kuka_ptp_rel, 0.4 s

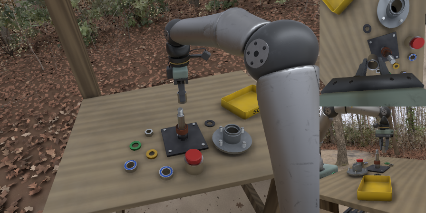R joints 9 34 28 69 -15 80 -63, 629 75 158, 0 0 -100, -98 18 0, 31. Torso joints 403. Base. Camera -8 187 539, 84 -3 -54, -12 -98 -13

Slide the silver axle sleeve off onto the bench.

PTP_REL {A1 -1.07, A2 11.06, A3 -2.00, A4 -7.76, A5 -2.77, A6 -3.35, A7 -3.18}
GRIP(24.9)
